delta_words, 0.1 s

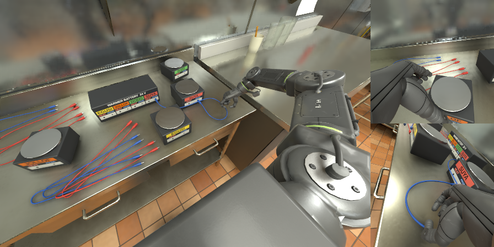R 232 521 527, -1 99 -14, -100 0 6, 9, tips 14 24 91, 15 55 92, 6 36 62, -8 34 56, -18 33 50. L -568 341 180, 33 84 43, 77 3 -64, 81, tips 13 10 103, 18 -89 104, 3 -90 105, -11 -90 102, -24 -88 86. Base. Head -30 51. Camera 553, 0 78 62, 100 0 0

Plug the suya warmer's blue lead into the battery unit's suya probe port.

R right 1 down 10 cw 2 close 1t500500500m500500500r500500499l500500500 L right 0 B500500500
